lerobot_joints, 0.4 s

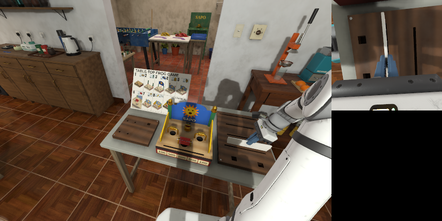R joints 32 21 110 19 59 -126, 479 -187 67, 4 31 -95, 99 -12 0, 5. Torso joints 365. Base. Camera 9 163 603, 76 12 -63, 16 -99 0
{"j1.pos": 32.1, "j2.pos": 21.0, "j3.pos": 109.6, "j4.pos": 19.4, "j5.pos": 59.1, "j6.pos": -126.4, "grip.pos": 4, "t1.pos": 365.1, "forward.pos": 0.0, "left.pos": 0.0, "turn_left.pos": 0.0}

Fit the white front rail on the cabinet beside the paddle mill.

{"j1.pos": 29.9, "j2.pos": 10.4, "j3.pos": 111.6, "j4.pos": 18.5, "j5.pos": 66.6, "j6.pos": -121.4, "grip.pos": 0, "t1.pos": 365.1, "forward.pos": 0.1, "left.pos": 0.0, "turn_left.pos": 0.0}
